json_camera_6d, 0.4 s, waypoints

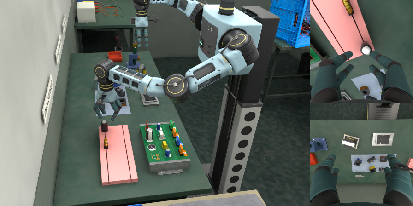R -74 -330 1583, -4 85 52, 19 52 -83, 112, tips 19 -66 131, 19 66 131, -19 66 131, -19 -66 131. L -204 52 1307, -3 85 53, -97 -15 18, 38, tips 18 27 131, 19 -27 131, -19 -27 131, -19 27 131. Base. Camera 826, 4 -85 -52
{"right": {"position": [-0.074, -0.330, 1.583], "rotation": [0.981, -0.065, 0.180, 0.188, 0.520, -0.834], "gripper": 0.112, "thumb": [0.019, -0.066, 0.131], "index": [0.019, 0.066, 0.131], "middle": [-0.019, 0.066, 0.131], "ring": [-0.019, -0.066, 0.131]}, "left": {"position": [-0.204, 0.052, 1.307], "rotation": [-0.233, 0.508, -0.829, -0.972, -0.146, 0.184], "gripper": 0.038, "thumb": [0.018, 0.027, 0.131], "index": [0.019, -0.027, 0.131], "middle": [-0.019, -0.027, 0.131], "ring": [-0.019, 0.027, 0.131]}, "base": [0.000, 0.000, 0.000]}

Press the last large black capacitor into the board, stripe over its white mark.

{"right": {"position": [-0.074, -0.330, 1.583], "rotation": [0.981, -0.066, 0.180, 0.188, 0.519, -0.834], "gripper": 0.112, "thumb": [0.019, -0.066, 0.131], "index": [0.019, 0.066, 0.131], "middle": [-0.019, 0.066, 0.131], "ring": [-0.019, -0.066, 0.131]}, "left": {"position": [-0.220, 0.057, 1.315], "rotation": [-0.078, 0.519, -0.851, -0.996, -0.073, 0.046], "gripper": 0.038, "thumb": [0.018, 0.027, 0.132], "index": [0.019, -0.028, 0.131], "middle": [-0.019, -0.027, 0.131], "ring": [-0.019, 0.027, 0.131]}, "base": [0.000, 0.000, 0.000]}
